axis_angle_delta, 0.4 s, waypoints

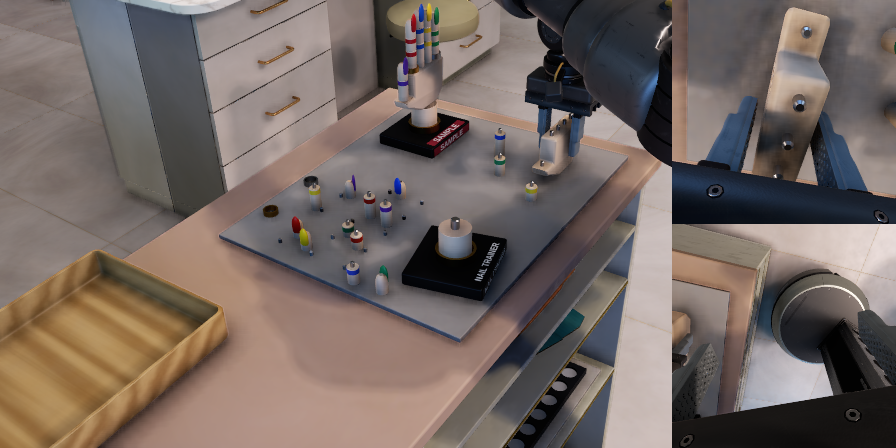R 400 -221 260, 0 0 -100, -68 -73 0, 110. L 512 -15 53, 0 1 -100, 93 36 1, 42. Camera -331 851 708, 74 -38 -56, -51 -86 -8

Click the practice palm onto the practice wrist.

right position: 0.0 0.0 0.0
left position: 0.0 0.0 0.0; gripper: 0.2
